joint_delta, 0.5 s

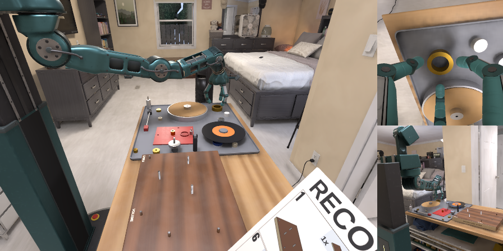R joints -22 68 36 22 -70 147, 671 279 55, 0 0 -100, -59 -81 0, 64, tips 0 -41 153, 35 20 152, -35 20 152. Torso joints 629. Base. Camera 445 -671 423, 7 88 -47, 100 -8 -1

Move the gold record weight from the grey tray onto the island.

R494485500466535554501t500500500i501500500m500500500 T501 B500500500
